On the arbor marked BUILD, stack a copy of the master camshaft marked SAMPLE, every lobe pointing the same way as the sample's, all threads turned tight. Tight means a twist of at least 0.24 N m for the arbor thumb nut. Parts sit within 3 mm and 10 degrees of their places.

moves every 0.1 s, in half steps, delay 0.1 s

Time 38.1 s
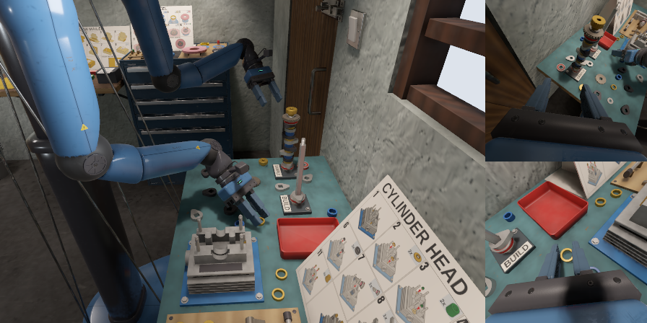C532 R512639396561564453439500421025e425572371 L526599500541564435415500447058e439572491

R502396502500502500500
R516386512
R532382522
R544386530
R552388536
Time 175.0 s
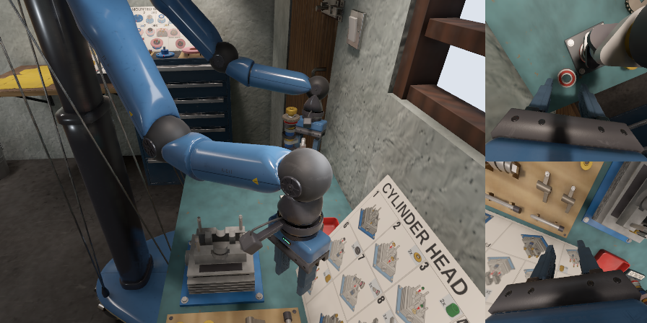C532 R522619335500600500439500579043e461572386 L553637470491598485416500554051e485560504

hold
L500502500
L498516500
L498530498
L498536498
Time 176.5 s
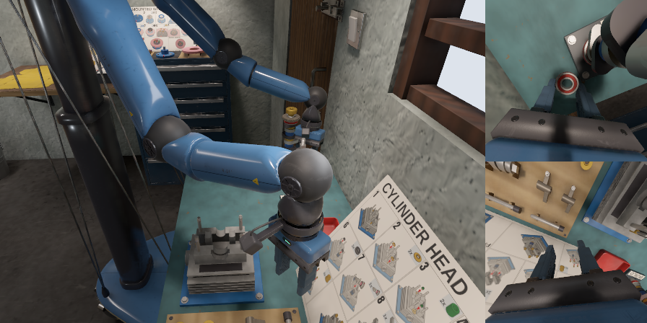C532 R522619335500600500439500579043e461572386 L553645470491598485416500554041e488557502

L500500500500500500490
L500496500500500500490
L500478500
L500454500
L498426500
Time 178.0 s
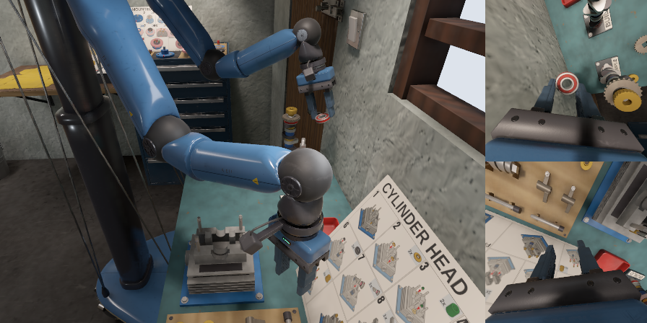C532 R522619335500600500439500579043e461572386 L559589449528594481417534545041e477564497

L456464398494488526500
L438472402498486540500
L430476412502484542500
L436496432506488536500
L450516454506492528500
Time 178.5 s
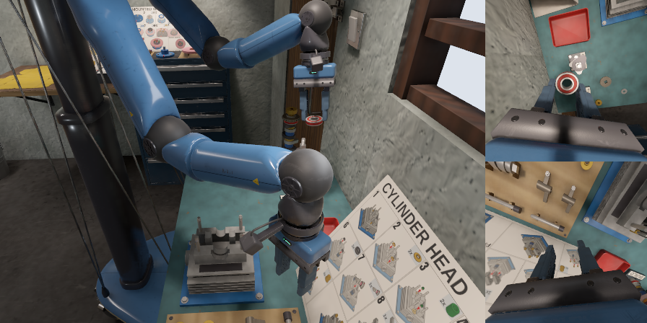C532 R522619335500600500439500579043e461572386 L544581423504598482406510533041e482552481

L472526476
L490528494500498504500
L498520502
L500510502
hold
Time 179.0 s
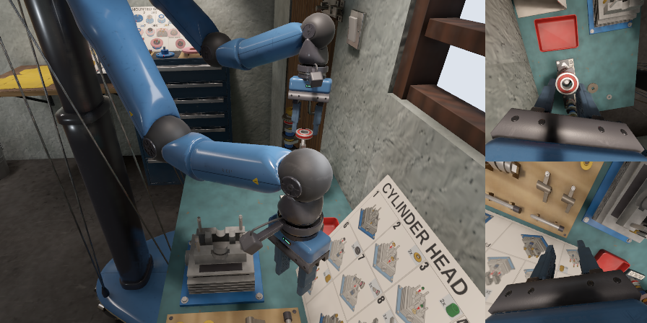C532 R522619335500600500439500579043e461572386 L539587418494599484405500530041e482548477

L500500500
hold
hold
hold
L500510504
L500520506
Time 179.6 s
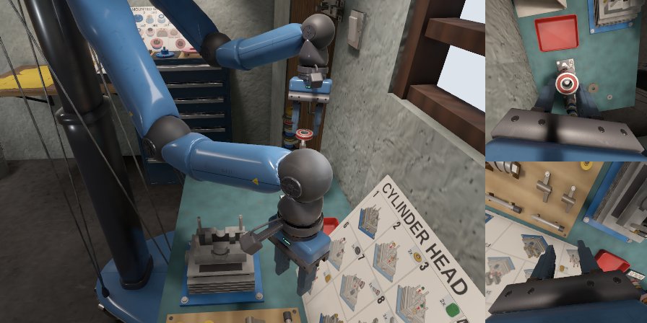C532 R522619335500600500439500579043e461572386 L539587418495599484405500530041e482548477

L498524504
L498524502
L500524500
L500524500
L500522500
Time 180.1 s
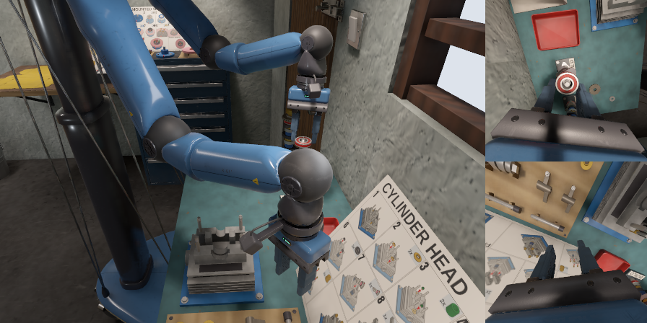C532 R522619335500600500439500579043e461572386 L539594419495599484405500530041e481550478

L500522500
L498512500
hold
hold
hold
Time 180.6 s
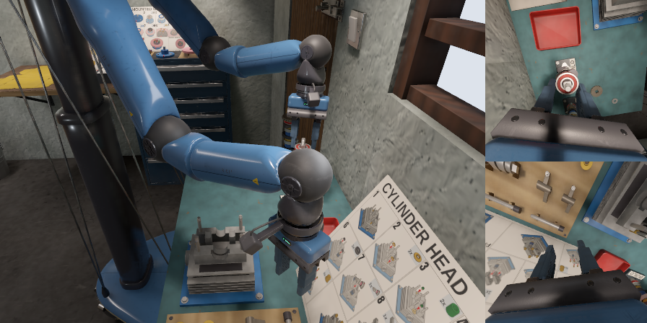C532 R522619335500600500439500579043e461572386 L539598419495599484405500530041e481551479

L500500500500500500527
hold
hold
hold
hold
hold
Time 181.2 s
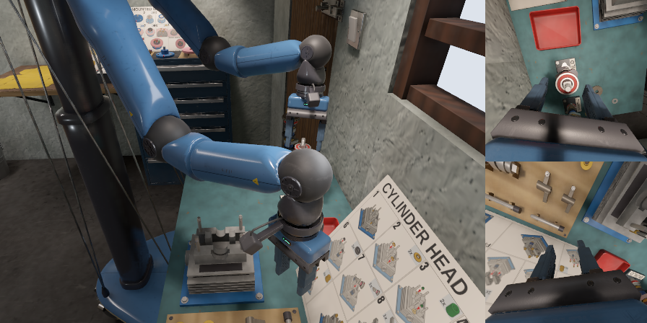C532 R522619335500600500439500579043e461572386 L539598419495599484405500530068e481551479

L502494512
L508486532
L502488550498498500500
L482498564494496500500
L450520560490492502500
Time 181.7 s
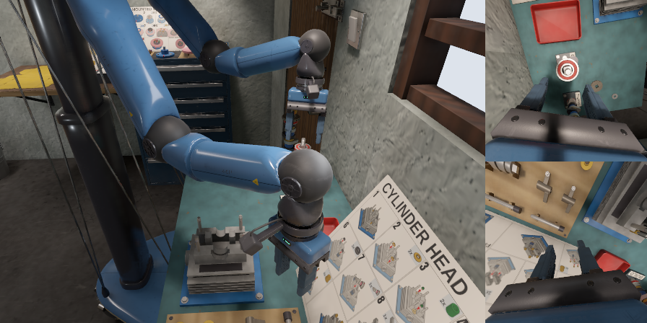C532 R522619335500600500439500579043e461572386 L539596427495598482404501529068e480554483

L420544540488488502500
L402560524486486502500
L400566520486484502500
L412574524482482504500
L432586530478482504500
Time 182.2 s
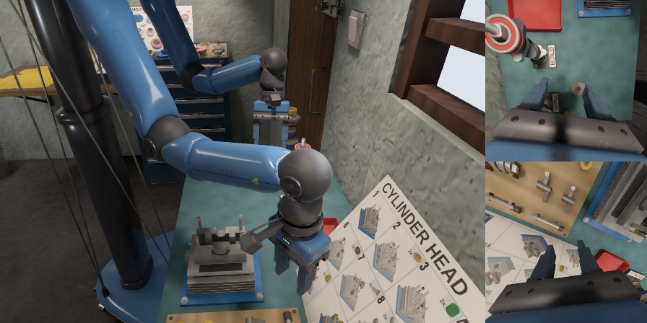C532 R521619335500600500439500579043e461572386 L517610436497595469401502517068e460575499

L452594534478482506500
L468592530480482506500
L480578522486488504500
L490554510494494502500
L498532502498498500500
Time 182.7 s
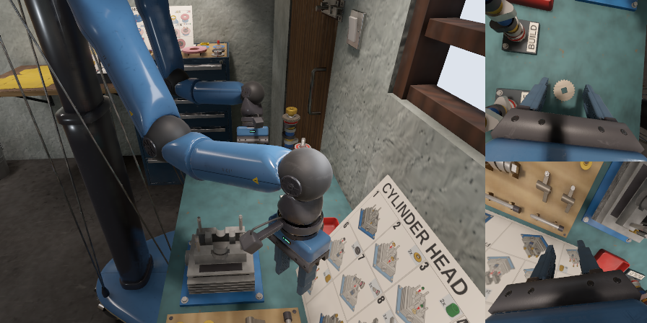C532 R522619335500600500439500579043e461572386 L507633444499589454400500502068e441583514

L500514500
L500506500
hold
hold
hold
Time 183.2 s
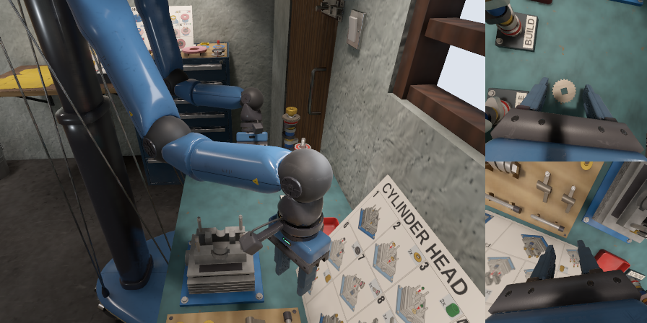C532 R522619335500600500439500579043e461572386 L506636444499588453400500502068e440583515

hold
L500516500
L500532498
L500536500
L500530500
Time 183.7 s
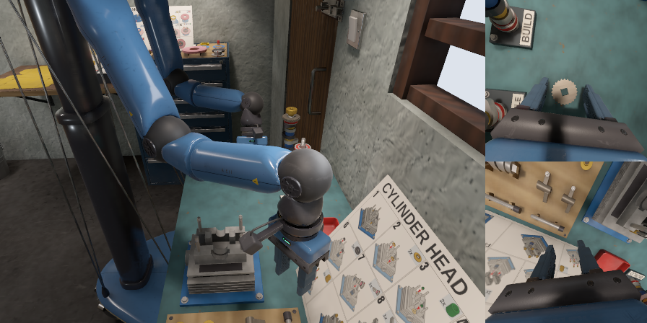C532 R522619335500600500439500579043e461572386 L506641443499588453400500502068e440583514

L500518500
hold
hold
hold
L498500502500500500460
L500500502500500500460
